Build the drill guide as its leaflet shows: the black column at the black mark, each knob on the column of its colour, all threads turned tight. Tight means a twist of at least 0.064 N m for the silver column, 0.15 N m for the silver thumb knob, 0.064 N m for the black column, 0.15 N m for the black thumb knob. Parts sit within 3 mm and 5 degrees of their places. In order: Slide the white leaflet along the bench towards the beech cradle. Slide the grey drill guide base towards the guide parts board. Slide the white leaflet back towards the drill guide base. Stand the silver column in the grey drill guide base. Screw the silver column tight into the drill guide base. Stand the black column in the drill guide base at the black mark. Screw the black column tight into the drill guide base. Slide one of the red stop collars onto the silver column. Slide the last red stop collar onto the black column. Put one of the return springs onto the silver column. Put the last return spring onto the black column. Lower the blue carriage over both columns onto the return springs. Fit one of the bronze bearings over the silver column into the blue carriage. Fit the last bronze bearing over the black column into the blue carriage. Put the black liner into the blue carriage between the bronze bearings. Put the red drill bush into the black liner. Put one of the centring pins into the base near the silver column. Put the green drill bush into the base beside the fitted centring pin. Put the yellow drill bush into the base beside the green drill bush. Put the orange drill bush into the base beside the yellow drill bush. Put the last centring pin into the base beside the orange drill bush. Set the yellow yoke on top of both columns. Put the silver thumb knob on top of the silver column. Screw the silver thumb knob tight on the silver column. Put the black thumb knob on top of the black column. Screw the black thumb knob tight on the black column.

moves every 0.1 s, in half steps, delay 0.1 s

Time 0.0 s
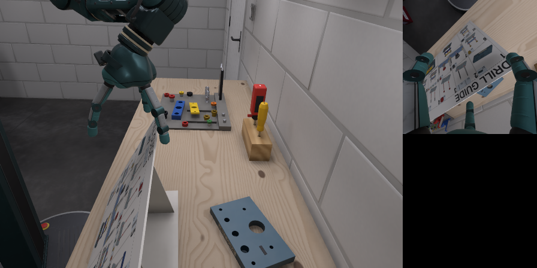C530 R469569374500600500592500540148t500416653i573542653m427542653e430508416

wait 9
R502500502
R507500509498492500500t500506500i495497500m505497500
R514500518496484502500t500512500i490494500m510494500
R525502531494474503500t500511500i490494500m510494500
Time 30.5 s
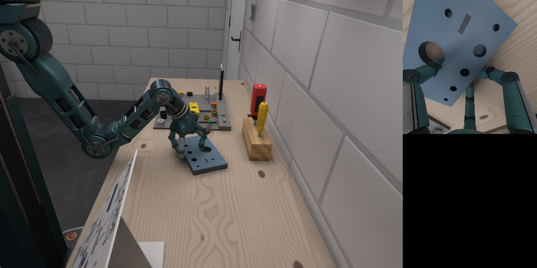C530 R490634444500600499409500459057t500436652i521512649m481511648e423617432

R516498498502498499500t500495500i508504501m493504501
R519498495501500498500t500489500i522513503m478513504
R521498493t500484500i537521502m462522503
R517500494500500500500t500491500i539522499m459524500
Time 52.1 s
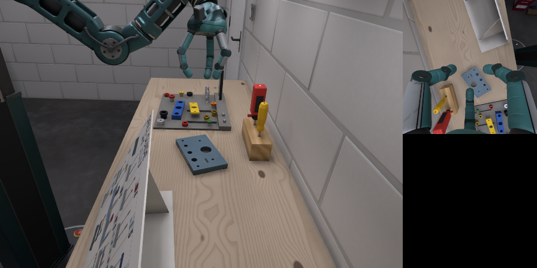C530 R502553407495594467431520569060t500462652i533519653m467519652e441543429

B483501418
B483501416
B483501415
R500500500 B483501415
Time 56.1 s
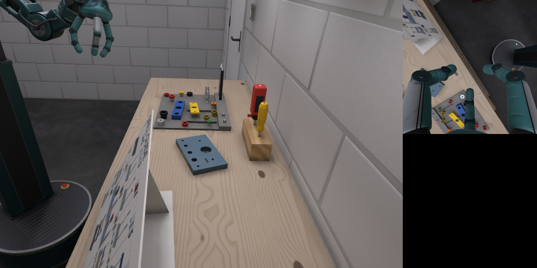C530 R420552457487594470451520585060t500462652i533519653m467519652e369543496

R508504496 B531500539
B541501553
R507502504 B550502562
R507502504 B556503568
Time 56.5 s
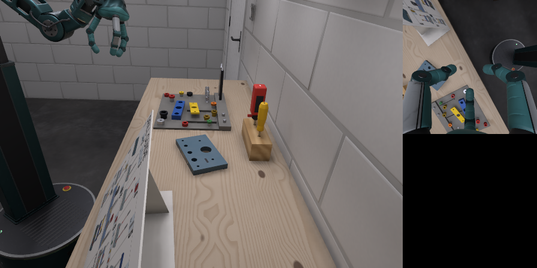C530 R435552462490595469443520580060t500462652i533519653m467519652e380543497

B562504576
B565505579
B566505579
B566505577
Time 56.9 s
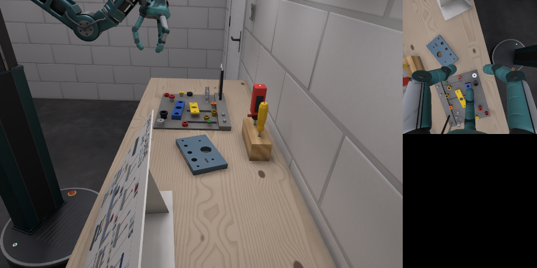C530 R470553485497595468426520564060t500462652i533519653m467519652e411542507

B563505574
B558505568
B551504559
B543503547
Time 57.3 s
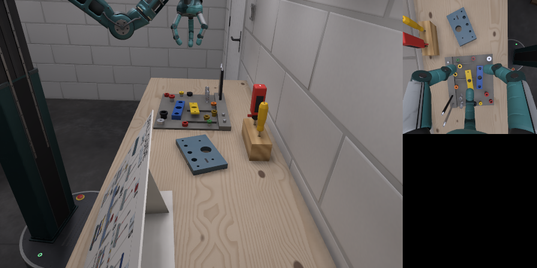C530 R496553513504595468414519547060t500462652i533519653m467519652e432542521

B534503536
R493498498 B523502524
B511502510
R494496493
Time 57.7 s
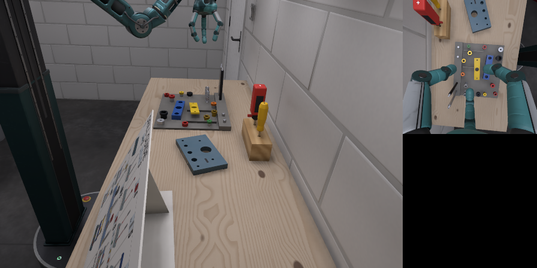C530 R506553527507594468410519538060t500462652i533519653m467519652e440542527

hold
hold
hold
hold
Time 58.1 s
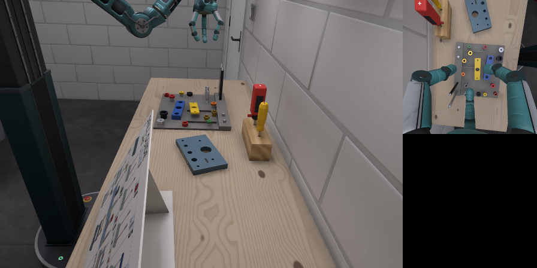C530 R506552526507595468410520538060t500462652i533519653m467519652e441543527

hold
hold
hold
B500500500
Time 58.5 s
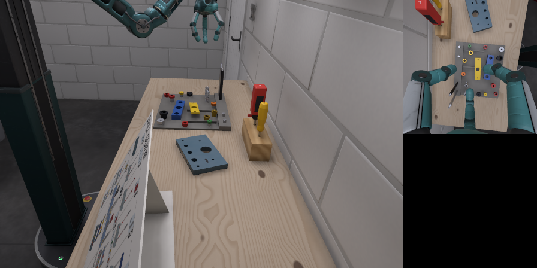C530 R506553527507595468410520538060t500462652i533519653m467519652e441543527

hold
hold
hold
hold
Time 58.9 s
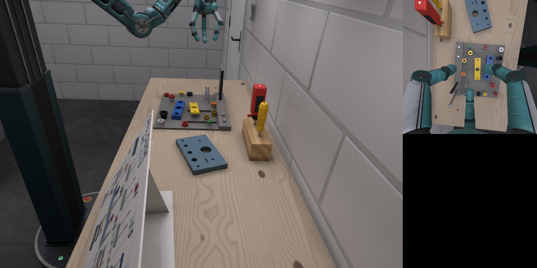C530 R506553527507595468410520538060t500462652i533519653m467519652e441543527

R500500502t500501500i499500500
R505508513502494500500t500506500i494497500m505497500
R511518530506484501500t500512500i489494500m510494500
R523534552508474500500t500512500i489494500m510494500
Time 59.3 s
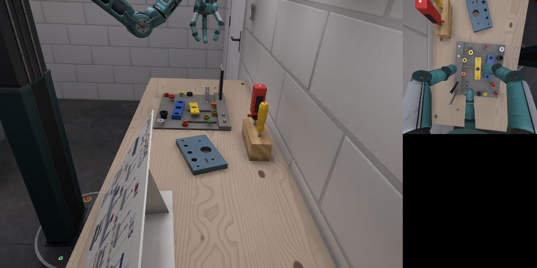C530 R507553528508595469409520537058t500463652i532518653m467519652e441543527

R532546575512464499500t500512500i489494500m510494500
R538556592516458500500t500504499i495497498m505497499
R542560599518454500500t500513494i483490491m517490492
R543562601518452500500t500503500i498499500m503498500
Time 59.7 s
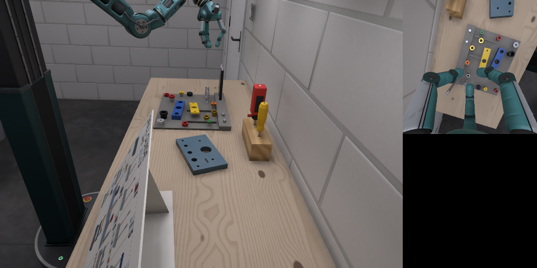C530 R514565546514597481402516511029t500477652i519511652m479512652e439543529

R542564599518452500500t500505499i493496498m507496498
R539560594518456500500t500512495i485491492m515491492
R536552584516462498500t500500501i500500501m500500501
R527538563512472499500t500494503i508505504m493504504
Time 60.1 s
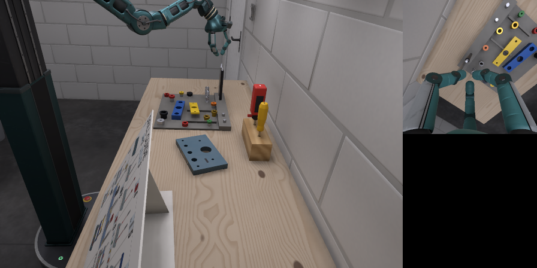C530 R523578567516599498403515480001t500489648i506504646m493504647e442538531

R517524543510480498500
R509510520i507504503
hold
R500498500502500500500
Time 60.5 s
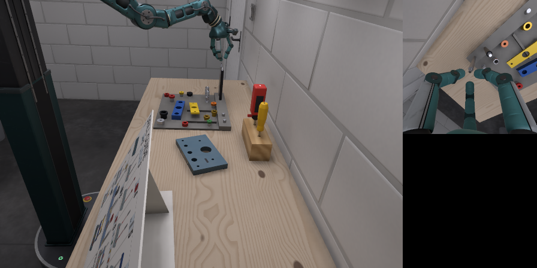C530 R526583575516599505406517469022t500480652i517510652m483510652e444535532

hold
hold
hold
hold
R502520501
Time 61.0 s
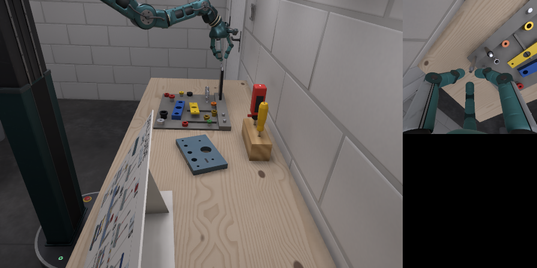C530 R526583575517598505406517469024t500480652i517510652m483510652e444536532

R505542503
R504564501500498500500
R502574501
R500562500
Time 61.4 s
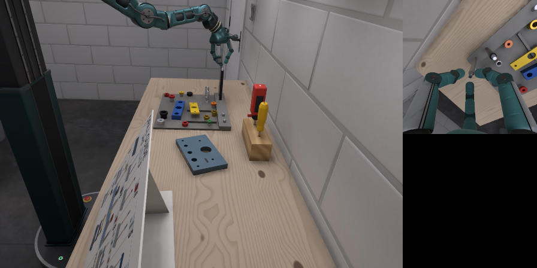C530 R527593575516599505407517469024t500480652i517510652m483510652e445534532

R500536500
R500516498
hold
R500500500
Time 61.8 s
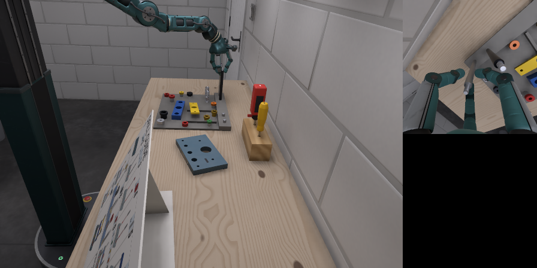C530 R527600575516598505407517469024t500480652i517510652m483510652e446533533

hold
hold
Rt500503500i498499500m502499500
Rt500505500i496498500m504498500
Rt500505500
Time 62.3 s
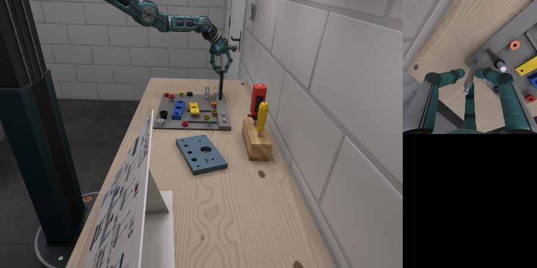C530 R527600575517598505407517469022t500481652i517510652m483510652e446533533

Rt500505500i496498500m504498500
Rt500505500i496498500m504498500
Rt500505500i496498500m504498500
Rt500500499i495497500m502499500
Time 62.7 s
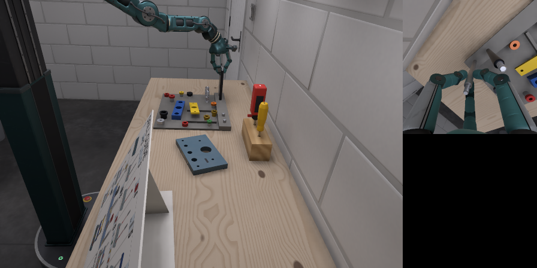C530 R527600575517598506407517469013t500486653i513507653m487507653e446533533

Rt500505497i493496496m507496496
Rt500511494i487492491m514492491
Rt500516492i482489487m519489487
R500498500
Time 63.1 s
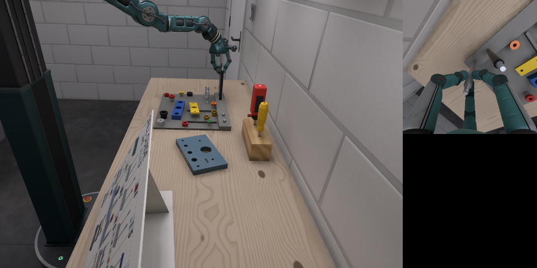C530 R527600575516598505407517469009t500488652i511506652m489507652e446533533

R500486500
R500470500
R495450495500502500500
R487436487498506500500
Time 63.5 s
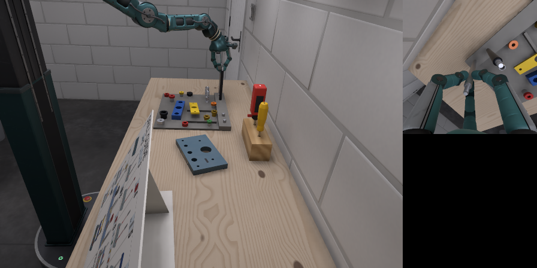C530 R526595575517598505406517469008t500488652i511506652m489506652e444535532

R470432470494512501500
R451440448490520502500
R441458424491526504500
R442476405491528504500
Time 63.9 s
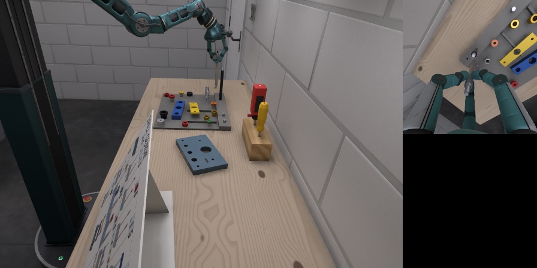C530 R517582564516599499403515481008t500488652i511506652m489506652e437545528

R465494389493526504500
R492506381497524503500
R509514374500522502500
R515518375500520500500
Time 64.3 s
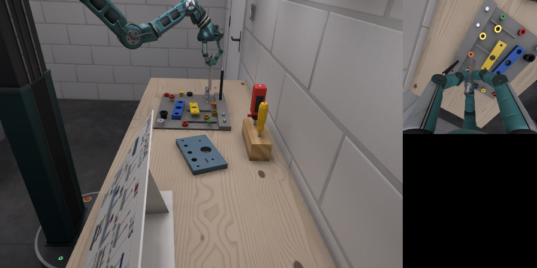C530 R513582543514599494401514497008t500488652i511506652m489506652e433552520

R516518379502518500500
R515516381502516500500
R514516379502518500500
R517514381502518500500
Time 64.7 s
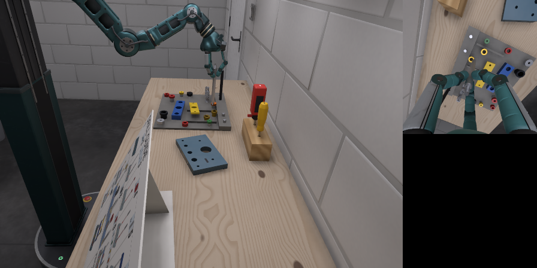C530 R517587513513599494402514512008t500488652i511506652m489506652e432557506

R516516379502518500500
R516518379502518500500
R517516381502516500500
R517514383501516498500
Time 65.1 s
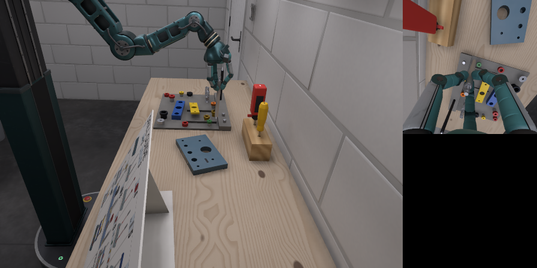C530 R521591487512599495404513525008t500488652i511506652m489506652e434556495

R513514392501516498500
R510512405502514500500
R508508432502510500500
R508504455500508498500
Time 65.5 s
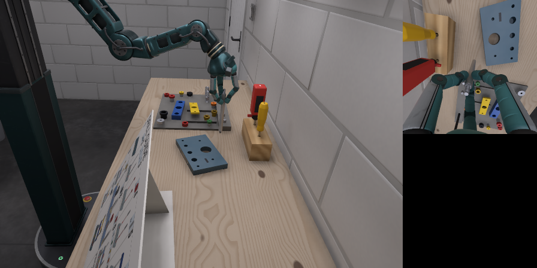C530 R523594468512599495407513534008t500488652i511506652m489506652e436554488

R503502479
hold
hold
hold
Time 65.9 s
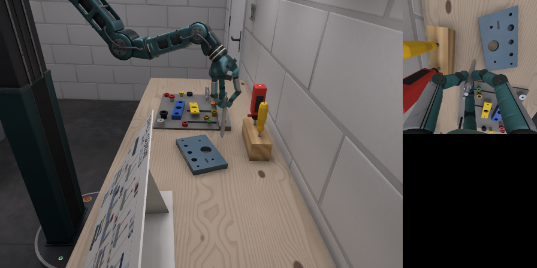C530 R524594464513599495408514537008t500488652i511506652m489506652e437553485

hold
B495500500
B483500500
B469500501
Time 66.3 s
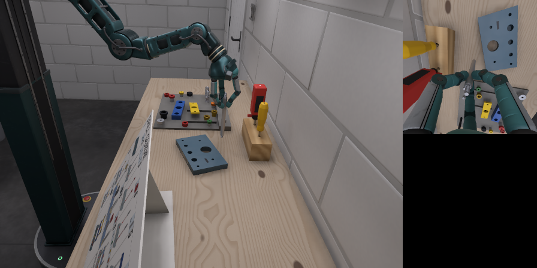C530 R522595463512599495408513537008t500488652i511506652m489506652e434553485

B461500502
B465500502
B478500502
hold
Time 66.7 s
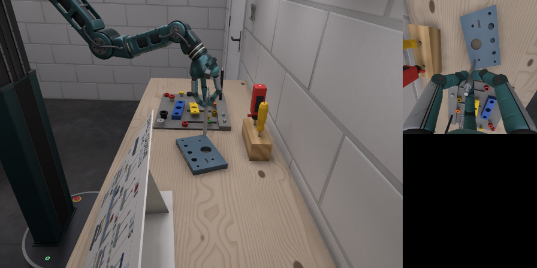C530 R506593463514599495408515537008t500488652i511506652m489506652e422553484

hold
hold
hold
hold
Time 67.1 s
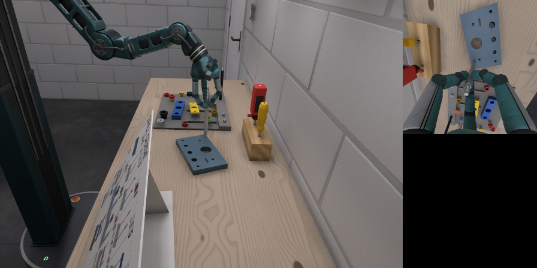C530 R509595463512599495408513536008t500488652i511506652m489506652e420553485

hold
hold
Rm517489489
hold
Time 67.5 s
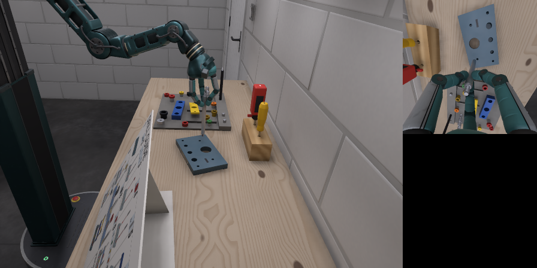C530 R507594463513599495408514536008t500488652i511506652m489506652e420553484

hold
hold
Rm517489489
Rm517489489
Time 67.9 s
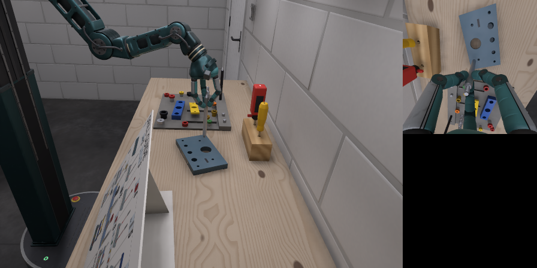C530 R507594463513599495408514536008t500488652i511506652m489506652e420553484

Rm517489489
Rm517489489
Rm517489489
Rm517489489
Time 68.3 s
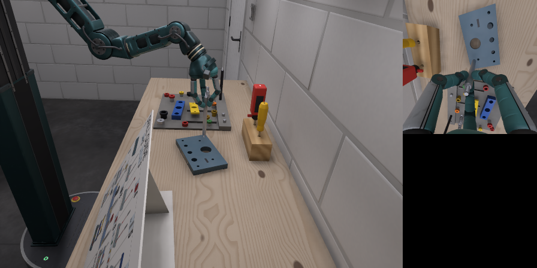C530 R508594463513599495408514536008t500488652i511506652m489506652e420553484

Rm517489489
Rm517489489
Rm517489489
Rm517489489
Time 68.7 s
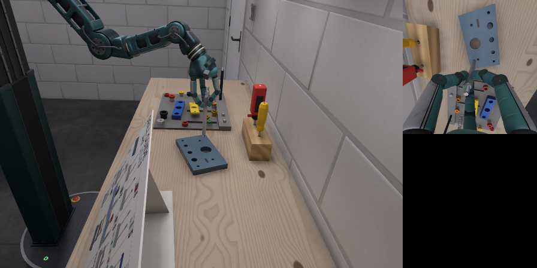C530 R507594463513599495408514536008t500488652i511506652m489506652e420553484

Rm517489489
R498500500m517488489
R494500499m517488489
R489502498m517488489
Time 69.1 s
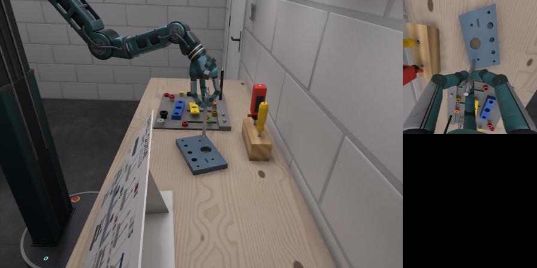C530 R507594463513599495408514536008t500488652i511506652m489506652e420553484

R489504498m517488489
R490504500m517488489
R490504500m517488489
R491504498m517488489
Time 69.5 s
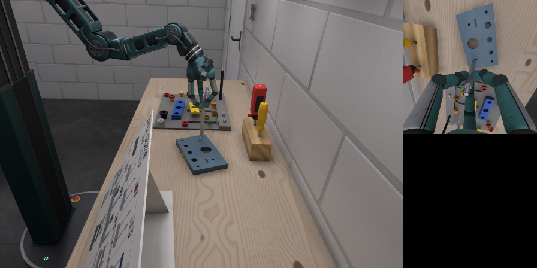C530 R505596463513599495408514536008t500488652i511506652m489506652e418555485

R493506497m517488489
R494508499m517488489
R496508501t500513493m517488488
R498508500m517488488
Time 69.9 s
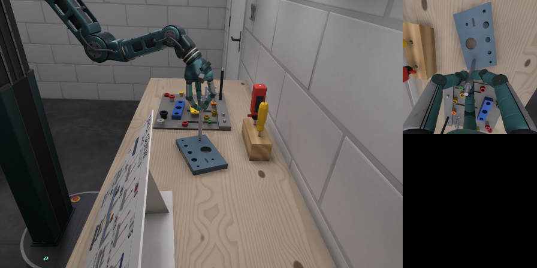C530 R504597463513599495408514536008t500488652i511506652m489506652e416556485

R500510500m517488489
R500510500m517488489
R500508500m517488489
R500506500m517488489
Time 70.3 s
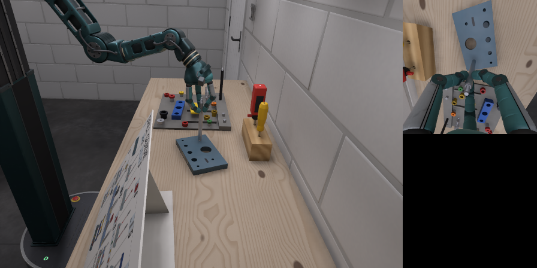C530 R504600463513599495408514536008t500488652i511506652m489506652e416556485

R500502500m517488488
Rm517488488
R500500500m517488488
Rm517488489
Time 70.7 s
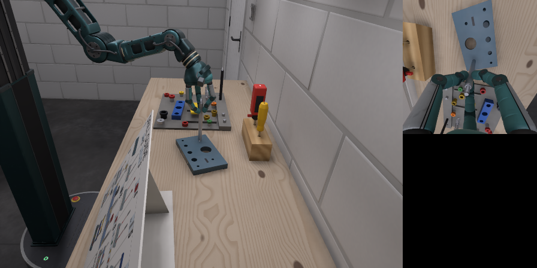C530 R504600463513599495408514536008t500488652i511506652m489506652e416556485

Rm517488489
Rm517488489
Rm517488489
Rm517488489
R500500500500524500500t500514492i482489487m518487487
R500500502500564500500i481489487m518487487
